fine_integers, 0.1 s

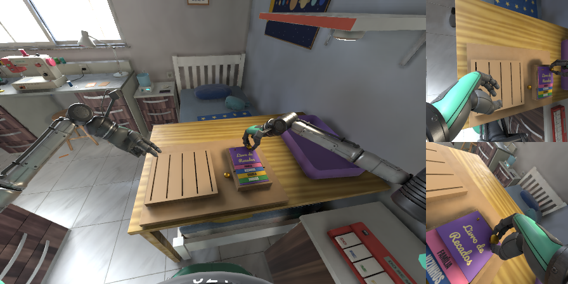R 570 -192 84, -1 1 -100, 86 51 0, 16, tips 13 32 124, 23 64 125, 6 62 124, -10 41 58, -21 40 52. L 451 193 188, -38 -81 -45, -67 -9 73, 21, tips 11 -37 124, 21 -80 125, 4 -67 125, -10 -40 66, -22 -39 59. Base. Head -2 41. Camera 103 -3 556, 73 -2 -69, -3 -100 0
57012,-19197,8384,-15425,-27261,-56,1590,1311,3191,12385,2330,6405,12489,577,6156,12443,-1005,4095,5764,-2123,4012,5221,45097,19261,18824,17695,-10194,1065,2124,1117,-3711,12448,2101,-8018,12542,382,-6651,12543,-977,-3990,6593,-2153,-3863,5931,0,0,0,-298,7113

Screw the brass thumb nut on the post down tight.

57015,-19026,8424,-15405,-27264,-16,98,1828,5010,11783,2190,5429,12200,548,5404,12130,-1043,4134,5740,-2119,4111,5129,45122,19320,18796,17690,-10191,1065,2122,1107,-3715,12449,2033,-7979,12544,380,-6646,12546,-979,-3996,6589,-2105,-3863,6001,1,12,3,-293,7112
